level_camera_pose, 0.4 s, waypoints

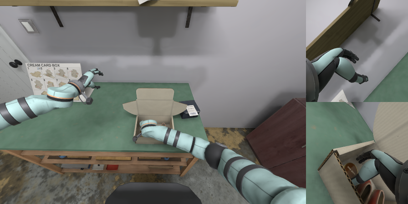R -59 636 363, 0 100 0, -32 0 95, 73, tips 12 -3 105, 18 83 105, 3 82 106. L -275 337 481, 17 71 69, -19 71 -68, 53, tips 12 -7 105, 18 -73 105, 4 -72 105. Base. Head 1 44. Camera 1487, 0 72 70, 100 0 0
R485659341500600500468500595073t500500500i500500500m500500500 L431584370517571569481571432053t500500500i500500500m500500500 B500500500 E500500

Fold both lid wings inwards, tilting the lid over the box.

R486624339498600502461498592078t500498500i500502500m500503500 L439590367539573556445567451077t500513500i500488500m500488500
